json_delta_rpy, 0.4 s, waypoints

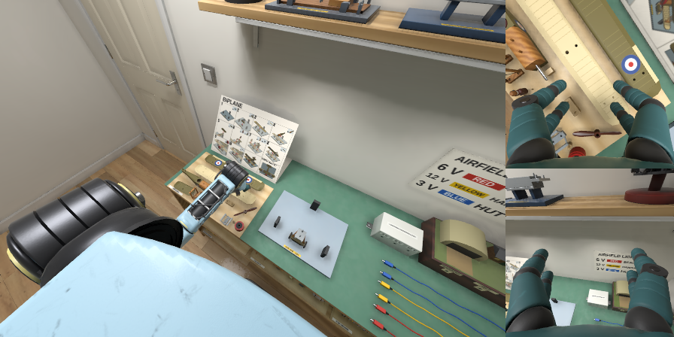R 444 -306 588, 94 18 -29, 17 -98 -5, 112, tips 19 -66 131, 19 66 131, -19 66 131, -19 -66 131. L 409 326 70, 22 27 -94, 79 -61 1, 64, tips 19 40 131, 19 -40 131, -19 -39 131, -19 40 131. Base. Head 33 52. Camera 115 40 729, 52 34 -79, 54 -84 0

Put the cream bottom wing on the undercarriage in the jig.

{"right": {"position": {"x": 0.2, "y": 0.2, "z": 0.0}, "rotation": {"roll": 0.0, "pitch": -0.1, "yaw": 0.0}}, "left": {"position": {"x": 13.7, "y": 34.4, "z": -1.5}, "rotation": {"roll": -10.9, "pitch": 8.6, "yaw": 23.7}, "grip": 0.58, "thumb": {"thumb_x": 0.0, "thumb_y": -0.5, "thumb_z": 0.0}, "index": {"index_x": 0.0, "index_y": -0.3, "index_z": 0.0}, "middle": {"middle_x": 0.0, "middle_y": -0.3, "middle_z": 0.0}, "ring": {"ring_x": 0.0, "ring_y": 0.6, "ring_z": -0.2}}}
